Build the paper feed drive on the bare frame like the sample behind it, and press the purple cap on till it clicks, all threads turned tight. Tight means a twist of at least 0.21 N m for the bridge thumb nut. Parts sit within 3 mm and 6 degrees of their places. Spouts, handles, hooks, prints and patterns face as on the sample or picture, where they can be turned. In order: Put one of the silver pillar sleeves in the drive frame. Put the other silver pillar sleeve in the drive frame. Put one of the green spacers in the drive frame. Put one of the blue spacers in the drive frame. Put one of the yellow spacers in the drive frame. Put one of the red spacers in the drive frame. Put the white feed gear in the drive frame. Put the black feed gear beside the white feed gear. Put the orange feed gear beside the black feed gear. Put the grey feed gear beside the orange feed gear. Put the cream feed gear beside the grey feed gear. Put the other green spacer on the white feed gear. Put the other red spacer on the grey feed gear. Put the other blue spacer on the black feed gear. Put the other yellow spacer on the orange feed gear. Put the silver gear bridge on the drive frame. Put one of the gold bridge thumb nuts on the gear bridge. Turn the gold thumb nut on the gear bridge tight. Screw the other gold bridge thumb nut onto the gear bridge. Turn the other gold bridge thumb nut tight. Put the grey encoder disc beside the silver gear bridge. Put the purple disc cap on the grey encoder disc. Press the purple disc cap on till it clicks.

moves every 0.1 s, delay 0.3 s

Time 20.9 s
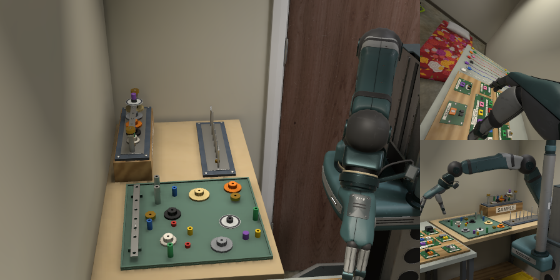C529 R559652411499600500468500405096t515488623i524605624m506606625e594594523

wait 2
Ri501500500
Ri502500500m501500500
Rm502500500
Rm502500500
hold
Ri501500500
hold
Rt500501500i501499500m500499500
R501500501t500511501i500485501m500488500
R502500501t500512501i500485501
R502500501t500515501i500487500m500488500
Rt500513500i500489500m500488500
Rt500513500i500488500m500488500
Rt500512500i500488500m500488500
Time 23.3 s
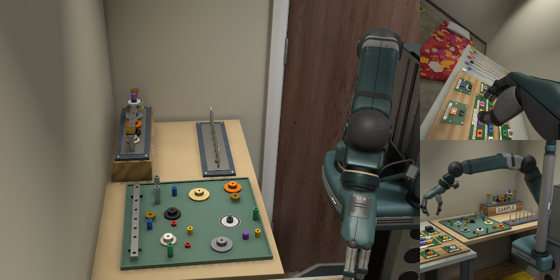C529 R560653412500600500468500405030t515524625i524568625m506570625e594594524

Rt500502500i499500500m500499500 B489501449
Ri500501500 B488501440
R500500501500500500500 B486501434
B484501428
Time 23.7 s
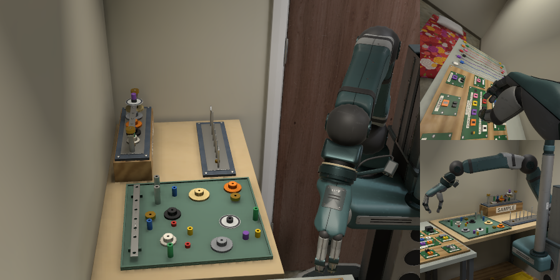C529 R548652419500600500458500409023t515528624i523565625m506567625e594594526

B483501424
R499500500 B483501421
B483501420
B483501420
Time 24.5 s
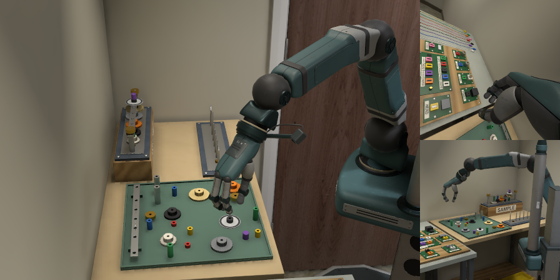C529 R508652462500600500423500436024t515528625i524566625m506566625e595594539

R501499500 B488501449
B490501458
B493501468
R500500500 B496500479
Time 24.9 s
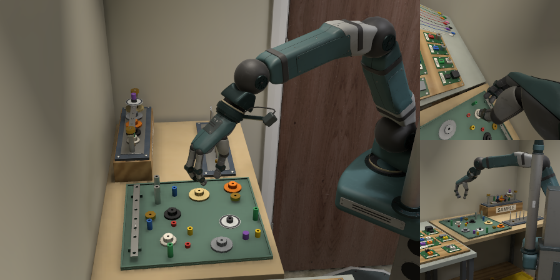C529 R497652485500600500412500452024t515528625i524566625m506566625e597594545

B499500490
R500500499 B506500496
R500500499 B519500496
B534500491
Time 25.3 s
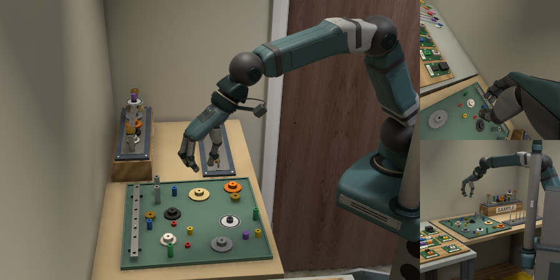C529 R493652496500600500409500459024t515528625i524566625m506566625e599594547

B547500486
B555499483
B558499483
B556499485
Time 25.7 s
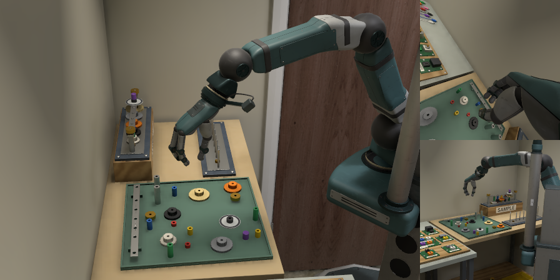C529 R486652505500600500408500461024t515528625i524566625m506566625e594594553

B549500487
B538500490
B524500493
hold
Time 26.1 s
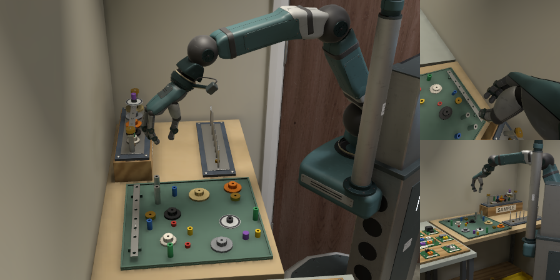C529 R466652530500600500406500465024t515528625i524566625m506566625e577594572

hold
hold
hold
hold
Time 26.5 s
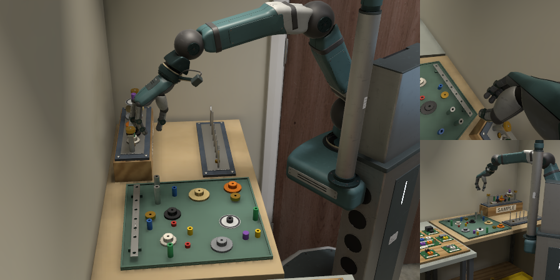C529 R460652539500600500406500467024t515528625i524566625m506566625e569594582

hold
R501498501 B500500500
R500498503
R501509506500501500500
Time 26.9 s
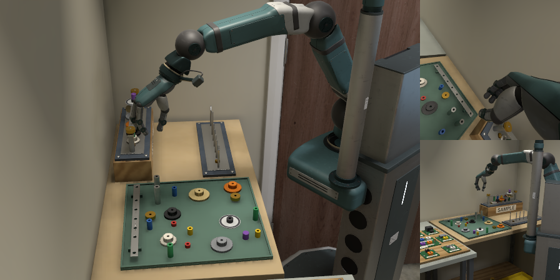C529 R460652539500600500406500467024t515528625i524566625m506566625e570594581

R501524507
R501540506500501500500
R501550504
R501553503
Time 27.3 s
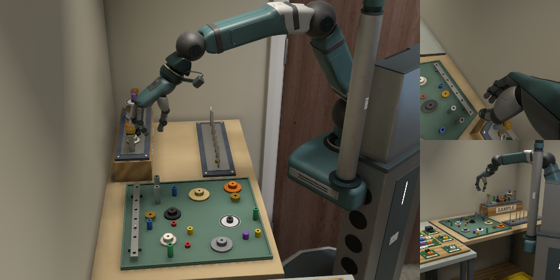C529 R461655540500600500405500467024t515528625i524566625m506566625e570593582

R500549501
R500537500
R500525500
R501512501
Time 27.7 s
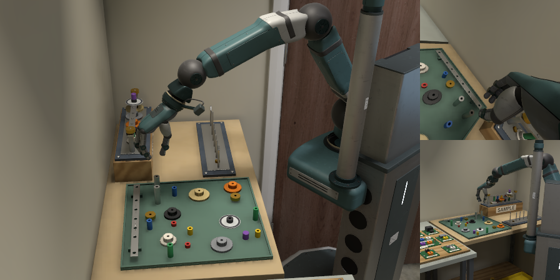C529 R461675542500600500405500468024t515528625i524566625m506566625e567595581

hold
hold
hold
R500506500
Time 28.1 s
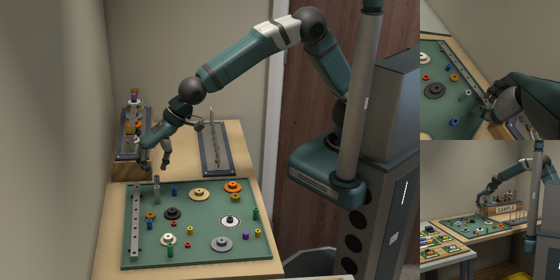C529 R461685542500600500405500468024t515528625i524566625m506566625e564597580

R500512500
R500516500
R500516501
R500515501
R500512500
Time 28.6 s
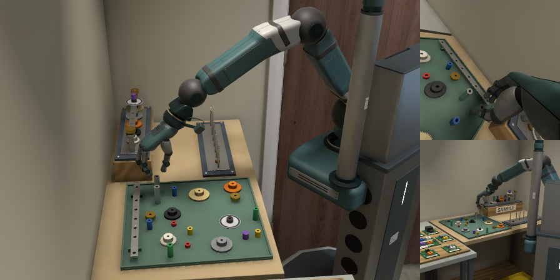C529 R461687542500600500405500468024t515528625i524566625m506566625e563597580

R500507500
hold
hold
Rt500505500i500495500m500495500
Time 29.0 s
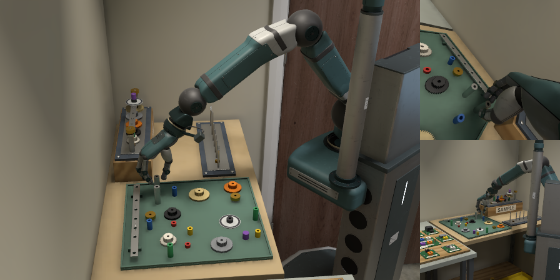C529 R461693542500600500405500468024t515528625i524566625m506566625e561599579

hold
Rt500505500i500495500m500495500
Rt500505500i500495500m500494500
Rt500505500i500495500m500495500
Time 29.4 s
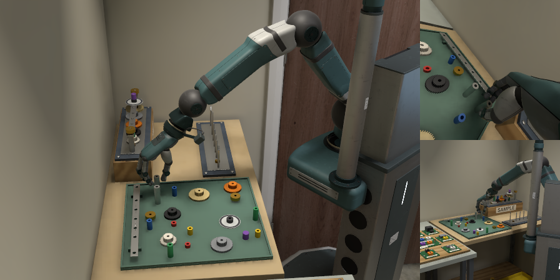C529 R461694542500600500405500468020t515529625i524564625m506564626e560599579

Rt500505500i500495500m500494500
Rt500500499i500494500m500500499
Ri500496500
Rt500507498i499499499m500497498
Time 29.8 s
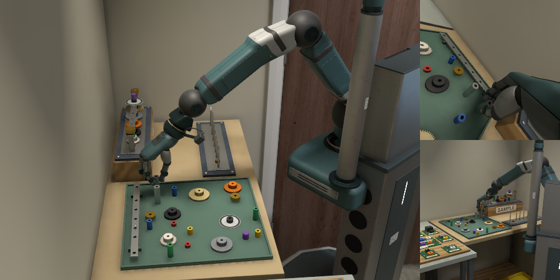C529 R461694542500600500405500468009t515534625i524558626m506559626e560599579

Rt501512497i499499498m500494498
hold
Rt500509498i499497499
Ri499496499
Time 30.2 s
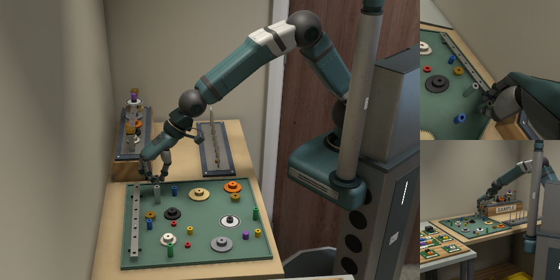C529 R461694542500600500405500468008t515534624i524556626m506558625e560599579

hold
hold
R500492500
R501483501500501500500
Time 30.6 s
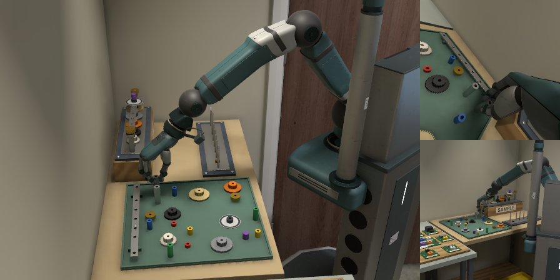C529 R461694542500600500405500468007t516536625i524557625m506558626e560599579

R507474505
R515471510500501500500
R526474518500502500500
R535480525500503500500
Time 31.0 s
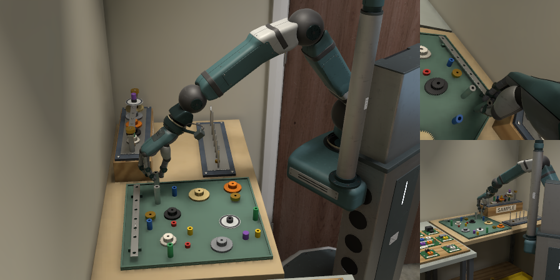C529 R461689542500600500405500469007t516535625i524557625m506558626e562598580

R540483528500503500500
R541483529500503499500t500510497i499495499m500494498
R541484530500504499500t500511496i499495498
R541484530500504499500
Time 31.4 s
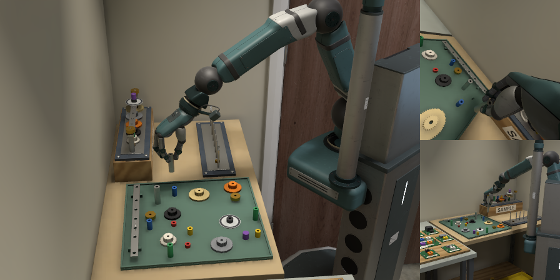C529 R471680549500600500404499471007t516535625i524557625m506558626e575591585

R541484530500504499500i499495498m500493497
R539484528501504499500
R533488524501504499500t500511497
R525493519500503500500
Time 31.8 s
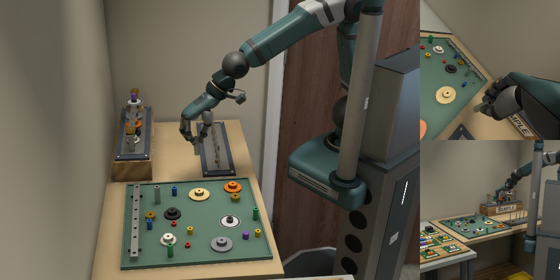C529 R491672562499600499403499477006t516536624i524557625m506558626e594585591

R514502512
R506508506500501499500t500510497m499494497
R502508503t500508498i499497499m499495498
hold
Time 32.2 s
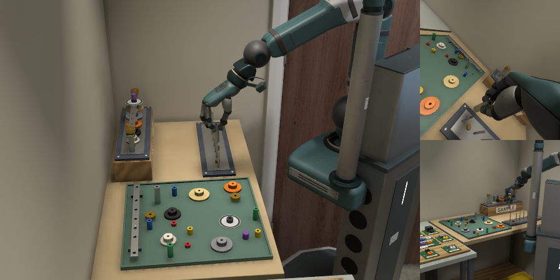C529 R504668571499600499402499482007t516536625i524557625m507558626e612585595

hold
hold
R499501501500500500500
R499503502
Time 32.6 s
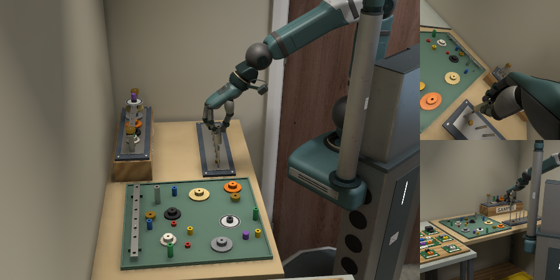C529 R505671572500600500401500483007t516535625i523557625m506558626e613585595

R500505502
R500505502
R500504501500500500500
R500503501
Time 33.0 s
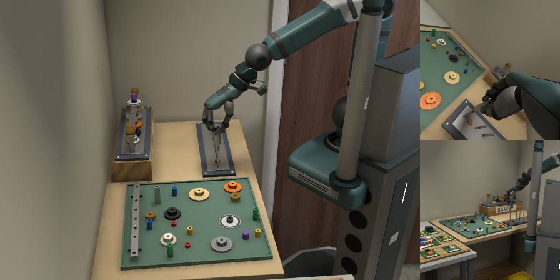C529 R504672573500600500401500483007t516535625i523557625m506558626e613585595

R500503501
R500504500
hold
hold
